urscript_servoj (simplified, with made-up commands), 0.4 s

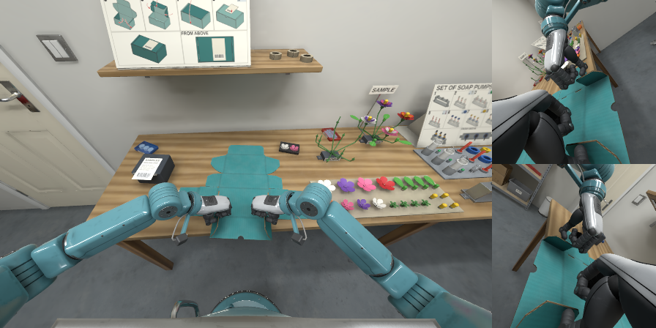R joints 20 25 -38 117 41 -69 -17, 388 -47 48, 5 9 -100, 45 89 10, 6, tips 16 19 106, 20 35 72, 6 44 74. L joints 34 42 -56 118 48 -53 -4, 387 78 47, 5 -9 -100, -45 89 -10, 6, tips 17 -18 106, 20 -35 72, 6 -43 74. Torso joints 311. Base. Head 0 48. Camera 145 0 585, 67 0 -74, 0 -100 0
right: servoj([0.3560, 0.4354, -0.6623, 2.0398, 0.7201, -1.1965, -0.2892])
right: rq_move(240)
right: set_thumb([0.016, 0.019, 0.106])
right: set_index([0.020, 0.035, 0.072])
right: set_middle([0.006, 0.044, 0.074])
left: servoj([0.5993, 0.7392, -0.9859, 2.0676, 0.8401, -0.9264, -0.0632])
left: rq_move(239)
left: set_thumb([0.017, -0.018, 0.106])
left: set_index([0.020, -0.035, 0.072])
left: set_middle([0.006, -0.043, 0.074])
set_torso([0.311])
set_base([0.000, 0.000, 0.0000])
set_head([0.0008, 0.8363])

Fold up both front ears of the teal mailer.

right: servoj([0.2254, 0.3053, -0.6593, 2.0314, 0.3450, -1.1603, -0.0309])
right: rq_move(236)
right: set_thumb([0.016, 0.017, 0.107])
right: set_index([0.020, 0.035, 0.073])
right: set_middle([0.006, 0.043, 0.074])
left: servoj([0.4280, 0.6078, -0.9252, 2.0719, 0.4135, -0.9950, 0.2797])
left: rq_move(234)
left: set_thumb([0.016, -0.017, 0.107])
left: set_index([0.019, -0.035, 0.072])
set_head([-0.0002, 0.8335])
